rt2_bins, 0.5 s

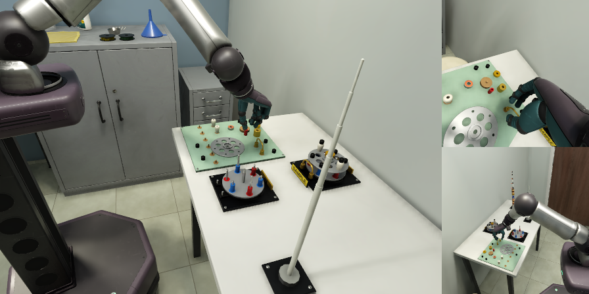R 583 -194 85, 0 0 -100, 99 16 0, 21, tips 15 29 124, 24 65 126, 6 64 125, -10 40 66, -22 39 59. Base. Camera 151 -760 486, 42 71 -57, 87 -48 4

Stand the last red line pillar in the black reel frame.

0 145 159 105 127 129 160 202 128 128 128 128 128 128 128 128 128 128 128 128 128 128 128 128 128 128
